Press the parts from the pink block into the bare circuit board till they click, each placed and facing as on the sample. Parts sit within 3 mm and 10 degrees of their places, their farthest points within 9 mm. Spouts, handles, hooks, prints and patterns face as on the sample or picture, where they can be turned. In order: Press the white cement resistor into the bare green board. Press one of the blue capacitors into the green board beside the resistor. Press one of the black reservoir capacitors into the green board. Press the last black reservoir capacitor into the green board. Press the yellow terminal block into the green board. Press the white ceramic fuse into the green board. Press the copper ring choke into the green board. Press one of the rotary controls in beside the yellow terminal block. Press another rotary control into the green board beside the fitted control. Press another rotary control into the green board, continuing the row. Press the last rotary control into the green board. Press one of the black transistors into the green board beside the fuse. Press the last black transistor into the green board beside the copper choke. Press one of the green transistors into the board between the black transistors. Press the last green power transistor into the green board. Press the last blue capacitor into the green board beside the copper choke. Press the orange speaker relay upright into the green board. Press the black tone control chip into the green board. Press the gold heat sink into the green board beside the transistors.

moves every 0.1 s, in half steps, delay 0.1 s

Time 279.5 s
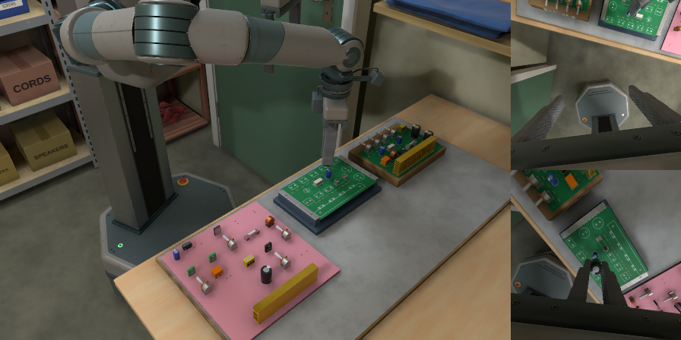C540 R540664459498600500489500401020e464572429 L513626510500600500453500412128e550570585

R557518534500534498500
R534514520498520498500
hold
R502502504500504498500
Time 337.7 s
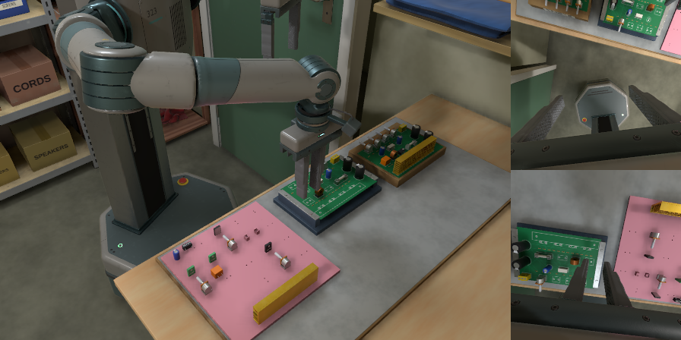C540 R522666426500600501424501436029e438585408 L513626510500600500453500411128e550570585

R446534366e444532472
R453548385e460528481
R463548410e475530486
R473540436e485524491
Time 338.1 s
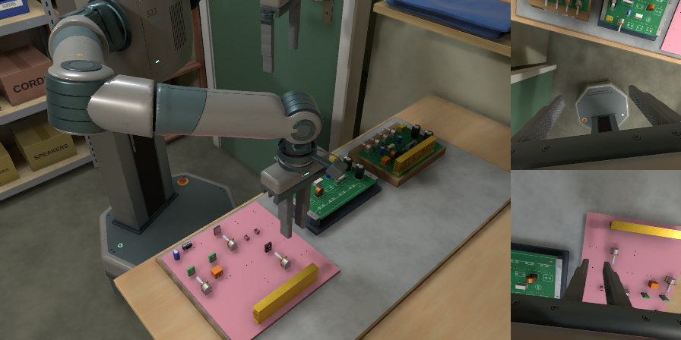C540 R514671406500600501424501436029e430589404 L513626510500600500453500411128e550570585

R483524463e494520494
Re504508500
hold
R500496500498500500500
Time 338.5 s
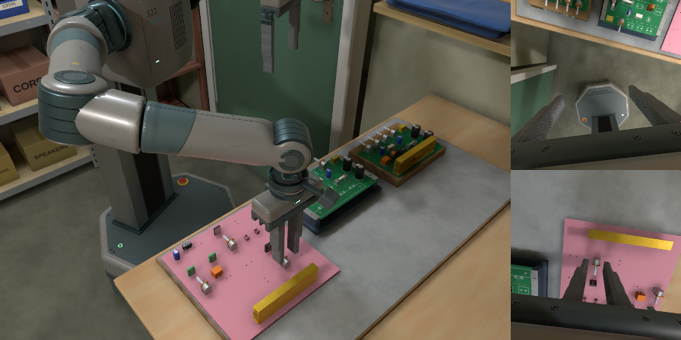C540 R511677398500600501424500436029e427592403 L513626510500600500453500411128e550570585

hold
hold
R498510502
R498522502
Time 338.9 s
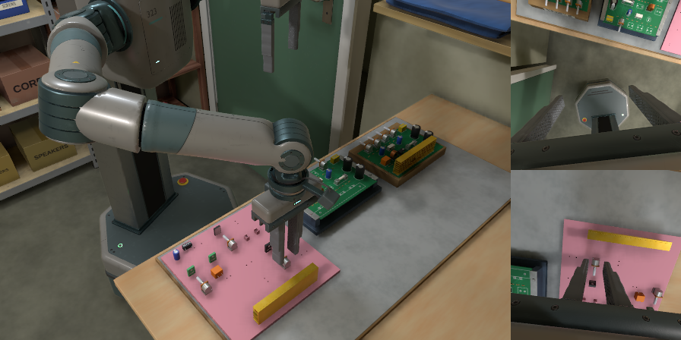C540 R511677397500600500424500436029e427591403 L513626510500600500453500411128e550570585

R498530502
R500530502
R500524502
R500516504
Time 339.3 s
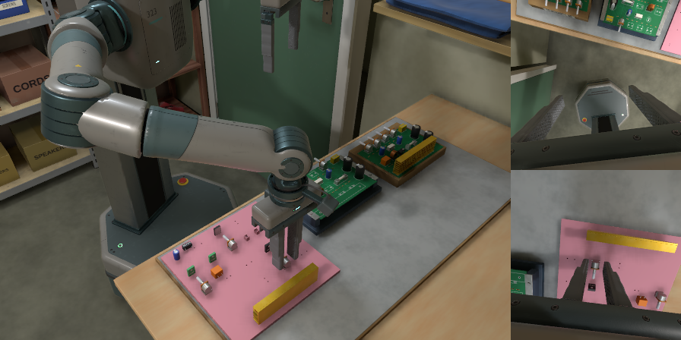C540 R511682397500600500424500436029e428594403 L513626510500600500453500411128e550570585

R498508504
hold
hold
R500498502500500500471
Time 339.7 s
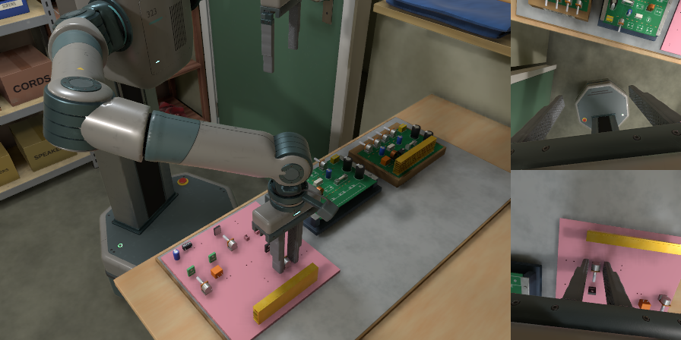C540 R511683398500600500424500436029e428594403 L513626510500600500453500412128e550570585

hold
R500496502
hold
hold
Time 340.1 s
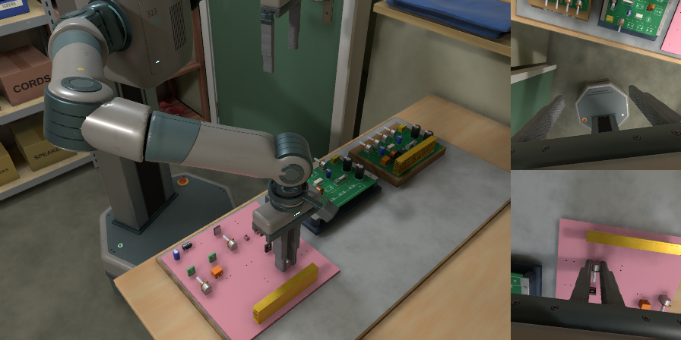C540 R511683398500600500424500436016e428594403 L513626510500600500453500411128e550571585

R498494502
R498492502
R498488502
R498488502
R500490502
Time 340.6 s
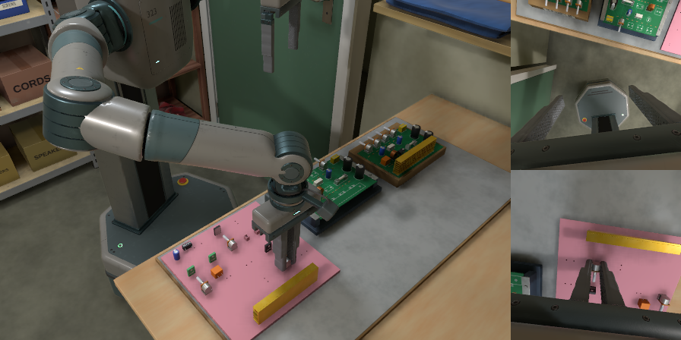C540 R511682397500600500424500436016e428594403 L513626510500600500453500411128e550571585

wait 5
R498496504
hold
hold
hold
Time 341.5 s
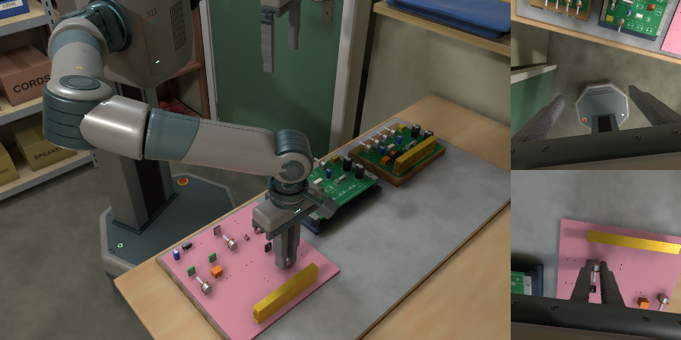C540 R511682398500600500424500436016e428594403 L513626510500600500453500411128e550571585

R503484518
R509470535
R517448563
R525434588
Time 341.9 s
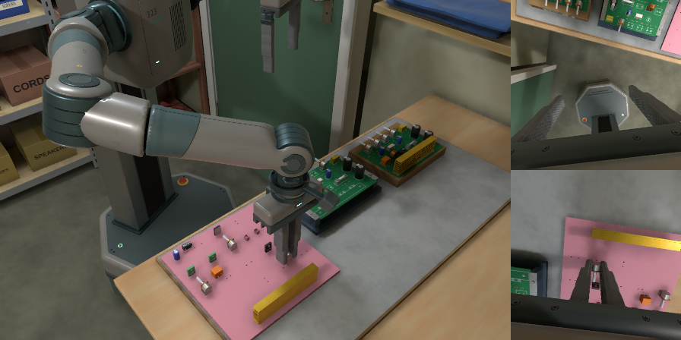C540 R512678402500600500424500436016e429592403 L513626510500600500453500411128e550571585

R535430616
R540440637
R545460653e571466535
R546478661e581470542
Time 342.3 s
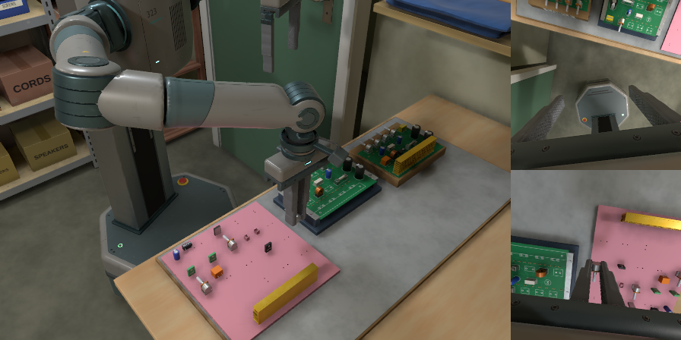C540 R519669422500600500424500436016e436586407 L513626510500600500453500411128e550570585

R548488661
R546494659
R541496643
R535500624
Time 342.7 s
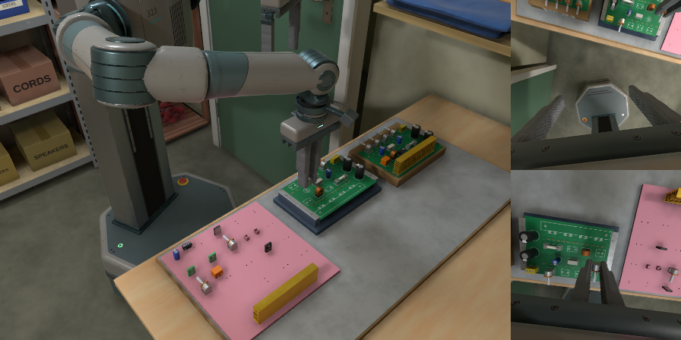C540 R526667445500600500423499436016e447582413 L513626510500600500453500412128e550570585

R527506596
R519510571
R511510541
hold
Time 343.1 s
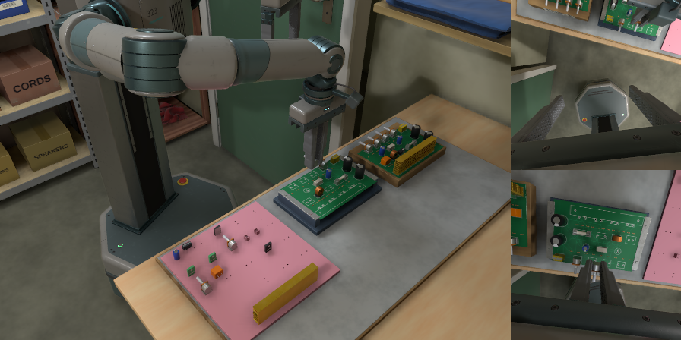C540 R530669461499600500424499436016e458582420 L513626510500600500453500412128e550570585

hold
R498498504
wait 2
R498506502
R498514500
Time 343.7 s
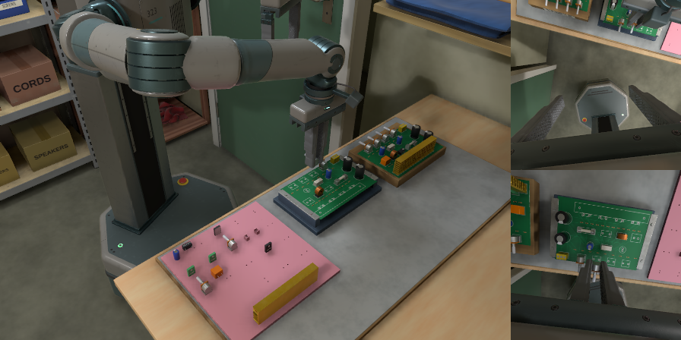C540 R531669461500600500424500436016e459582420 L513626510500600500453500412128e550570585

R498524500
R498526500
R500522502
R500518502
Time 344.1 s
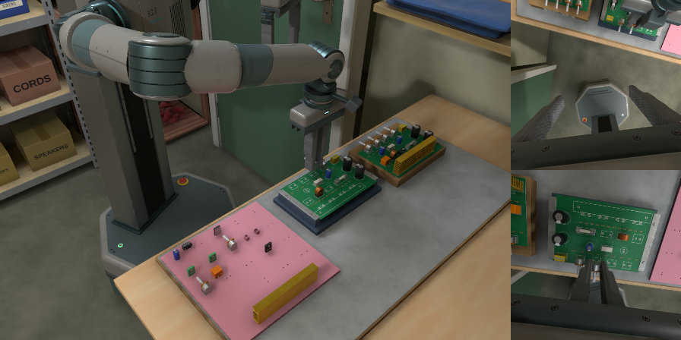C540 R530673461500600500423500436016e459585420 L513626510500600500453500411128e550570585

R498512502
R498510502
R498508502
R498508502
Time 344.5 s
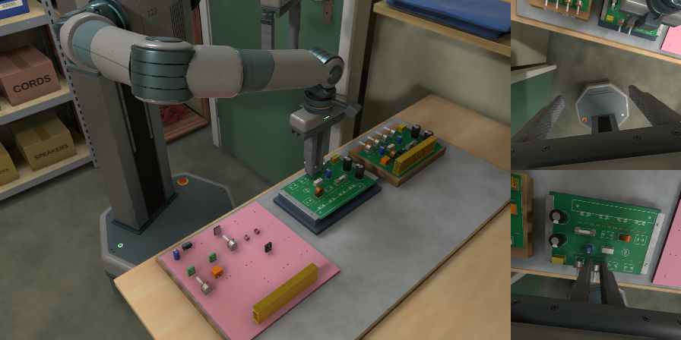C540 R531676461500600500424500436016e460586420 L513626510500600500453500411128e550570585

R498506502
hold
hold
R498508502
R498514502
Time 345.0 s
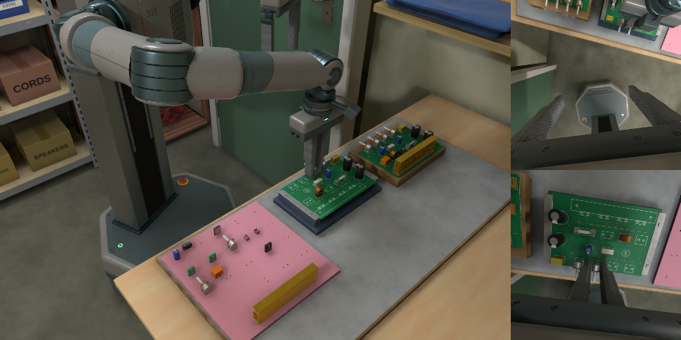C540 R531676461500600500423500436016e460586420 L513626510500600500453500412128e550570585

R498520502
R498524502
R498528502500500500500
R498530502
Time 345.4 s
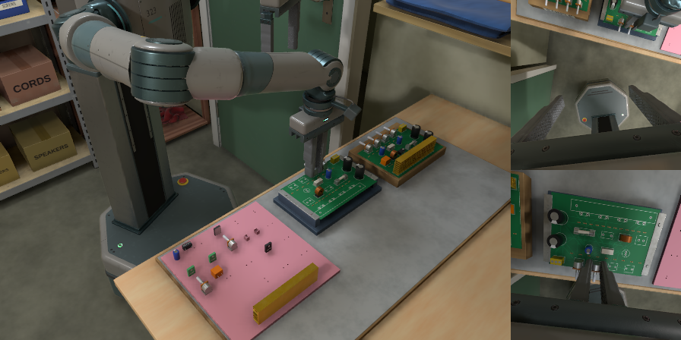C540 R531676461500600500423500436016e460587420 L512626510500600500453500412128e550570585

hold
hold
R498518502e506506504
R498506502e502498502
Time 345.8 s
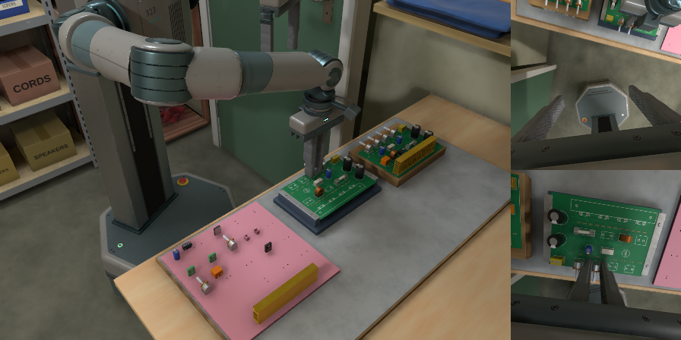C540 R531676461500600500423500436016e460587420 L512626510500600500453500411128e550571585

R498502502
R498500502500500500510
R498500502500500500506
hold
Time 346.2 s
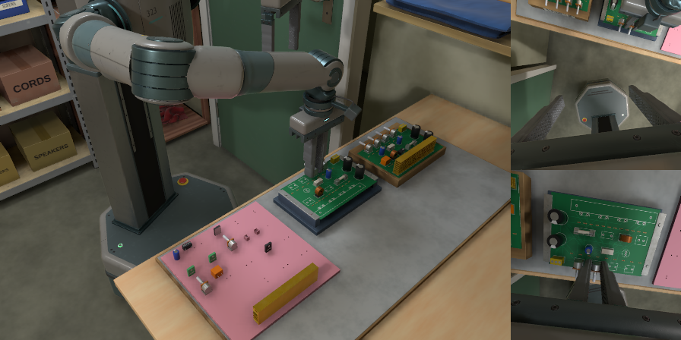C540 R531677461500600500423500436021e460586420 L513626510500600500453500411128e550570585

hold
R498494502
R498484502
R498472502
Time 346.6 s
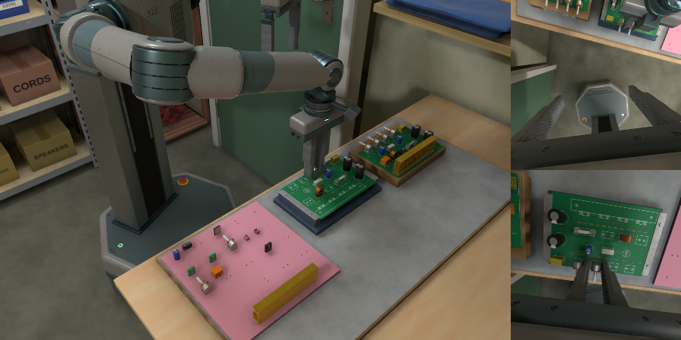C540 R531677461500600500423500436022e460586420 L513626510500600500453500412128e550570585

R498458502
R496454500
R487462489
R474474474
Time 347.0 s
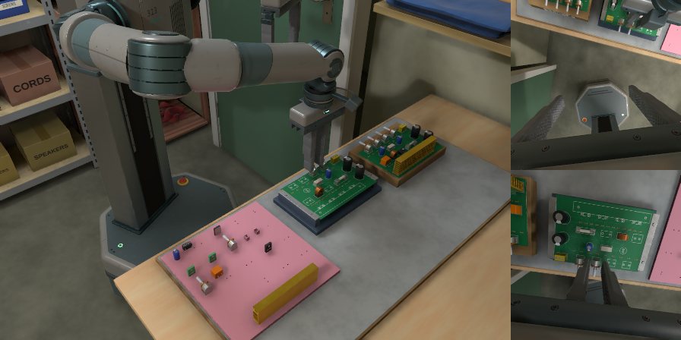C540 R530670461500600500424500436022e458582420 L513626510500600500453500412128e550570585

R454486451
R435494433500500500507
R415496410e402502443
R398498393e383506438
